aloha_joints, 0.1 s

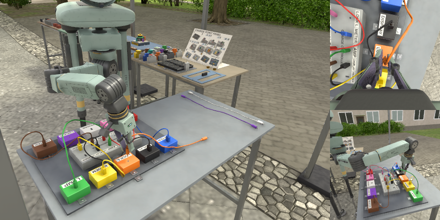R joints 43 99 -81 73 -70 100 94, 798 -14 109, -12 21 -97, 86 50 0, 11. Torso joints 618. Base. Camera 1501 -171 628, -82 34 -46, 37 93 3
[0.759, 1.720, -1.414, 1.282, -1.220, 1.749, 1.634, 0.09, 0.618, 0.000, 0.000, 0.000]

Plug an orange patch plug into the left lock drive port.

[0.762, 1.697, -1.418, 1.275, -1.214, 1.741, 1.623, 0.05, 0.618, 0.000, 0.000, 0.000]
